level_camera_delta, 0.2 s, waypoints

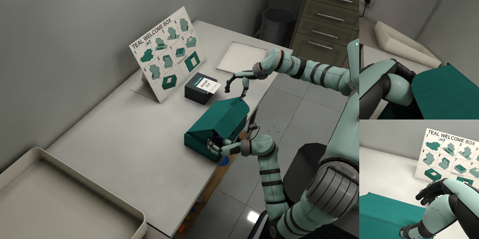R 205 800 872, -33 86 -38, -67 7 74, 54, tips 12 6 105, 18 73 106, 3 72 105. L 113 910 732, -74 16 66, 67 0 75, 0, tips 13 -33 104, 18 -43 105, 4 -44 105. Base. Camera 1860, 0 73 68, 100 0 0

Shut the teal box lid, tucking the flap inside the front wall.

R487508477512493492501t500500500i500500500m500500500 L500502501499502499500t502482492i499510496m500508495 B500501500
